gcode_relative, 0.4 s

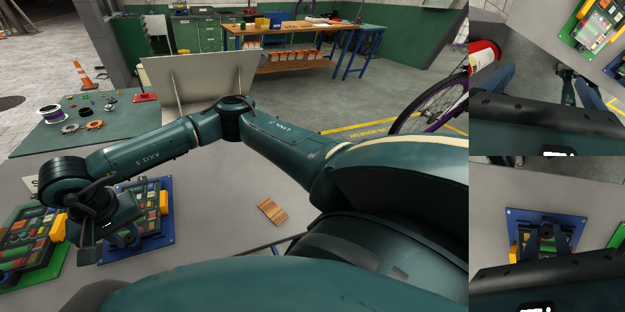R 370 53 62, -1 0 -100, 0 100 0, 25. L 421 416 238, 0 0 -100, 0 -100 0, 110. Base. Head -37 44. Camera 95 -49 478, 58 -43 -69, -60 -80 0

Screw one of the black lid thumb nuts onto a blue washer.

T1 G91 G1 X0.1 Y-0.9 Z-0.2 A-0.7 B-0.5 C-51.2 S0.4
